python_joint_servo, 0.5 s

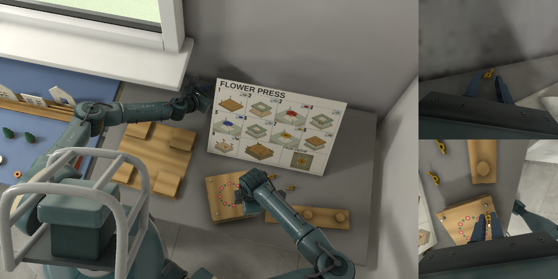R joints 82 40 -102 111 78 -76 -59, 400 -144 83, -1 0 -100, -75 -66 1, 12. L joints 59 27 -89 58 -6 -25 -88, 710 203 27, 88 -9 -47, -10 -99 -1, 32. Torso joints 390. Base. Camera 24 -275 1358, 35 25 -90, 59 -81 0
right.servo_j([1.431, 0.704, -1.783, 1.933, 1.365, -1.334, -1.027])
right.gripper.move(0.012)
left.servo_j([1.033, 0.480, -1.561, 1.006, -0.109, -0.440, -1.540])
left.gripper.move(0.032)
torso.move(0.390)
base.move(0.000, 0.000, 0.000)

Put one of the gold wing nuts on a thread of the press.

right.servo_j([1.479, 0.722, -1.838, 1.943, 1.391, -1.301, -1.600])
right.gripper.move(0.009)
left.servo_j([1.056, 0.414, -1.584, 0.858, -0.081, -0.330, -1.559])
torso.move(0.389)
